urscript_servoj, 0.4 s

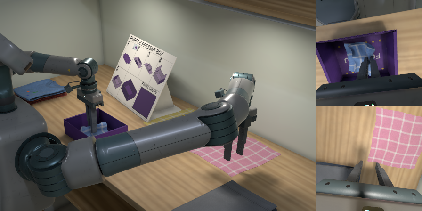R joints 105 32 -107 72 -71 83 -52, 723 -234 887, -3 8 -100, 100 0 -3, 49. L joints 96 64 -97 118 -88 87 -126, 515 354 825, 0 -1 -100, 0 100 -1, 9. Torso joints 564. Base. Camera -381 -1306 1754, 54 73 -41, 79 -61 -3
servoj([1.8260, 0.5567, -1.8640, 1.2633, -1.2369, 1.4554, -0.9140]) # right
rq_move(157) # right
servoj([1.6840, 1.1129, -1.6967, 2.0642, -1.5376, 1.5170, -2.1983]) # left
rq_move(238) # left
set_torso([0.564])
set_base([0.000, 0.000, 0.0000])

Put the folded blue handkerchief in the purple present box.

servoj([1.6847, 1.1047, -1.7039, 2.0675, -1.5524, 1.5313, -2.1773]) # left
rq_move(212) # left
set_base([0.000, 0.000, -0.0004])
